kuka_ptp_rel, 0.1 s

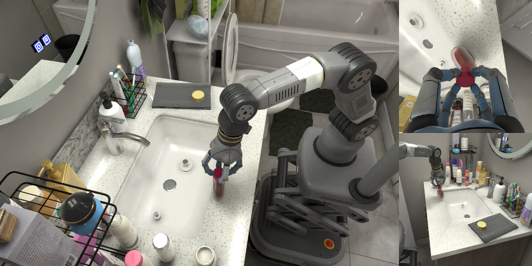R joints -35 24 76 6 69 -75, 381 283 277, 10 19 -98, -33 93 15, 30, tips 0 -22 122, 22 0 122, 0 22 122, -22 0 122. Torso joints 89. Camera 323 644 898, 19 -60 -78, -97 -26 -3

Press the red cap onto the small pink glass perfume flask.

GRIP(34.3)
SET_thumb({thumb_x 0.0, thumb_y -2.4, thumb_z 0.2})
SET_index({index_x 2.4, index_y 0.0, index_z 0.3})
SET_middle({middle_x 0.0, middle_y 2.3, middle_z 0.2})
SET_ring({ring_x -2.3, ring_y 0.0, ring_z 0.3})
